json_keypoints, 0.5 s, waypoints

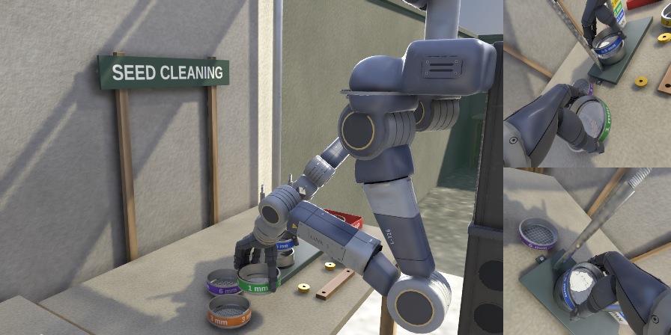R 442 -66 92, 0 0 -100, 97 25 0, 96, tips 15 -10 124, 21 106 124, 3 101 126, -13 98 122, -28 97 106. L 350 159 95, 0 0 -100, -86 51 0, 96, tips 15 10 123, 21 -103 125, 4 -100 126, -12 -97 122, -27 -96 107. Base. Camera -156 943 561, 55 -81 -21, -83 -56 0
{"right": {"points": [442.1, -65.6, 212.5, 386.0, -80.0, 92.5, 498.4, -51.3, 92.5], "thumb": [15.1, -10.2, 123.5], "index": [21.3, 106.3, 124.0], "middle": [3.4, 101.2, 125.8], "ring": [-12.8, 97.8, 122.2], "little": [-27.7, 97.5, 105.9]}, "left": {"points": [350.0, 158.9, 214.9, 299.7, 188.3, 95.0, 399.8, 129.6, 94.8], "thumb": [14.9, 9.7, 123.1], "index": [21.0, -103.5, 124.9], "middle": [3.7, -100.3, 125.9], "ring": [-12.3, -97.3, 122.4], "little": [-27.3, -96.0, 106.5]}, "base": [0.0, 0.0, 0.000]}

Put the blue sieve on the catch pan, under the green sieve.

{"right": {"points": [451.2, -32.2, 213.0, 401.1, -44.8, 92.9, 501.7, -19.3, 93.1], "thumb": [16.0, 34.4, 125.7], "index": [18.9, 79.0, 129.4], "middle": [4.4, 84.8, 125.3], "ring": [-11.0, 91.9, 122.6], "little": [-27.7, 98.0, 105.4]}, "left": {"points": [350.5, 158.8, 215.1, 306.2, 184.6, 95.3, 394.0, 133.1, 95.0], "thumb": [11.9, -26.3, 125.1], "index": [19.4, -81.4, 128.9], "middle": [4.0, -82.1, 125.4], "ring": [-11.2, -90.4, 123.1], "little": [-27.6, -97.2, 105.4]}, "base": [-9.4, -31.9, -0.001]}
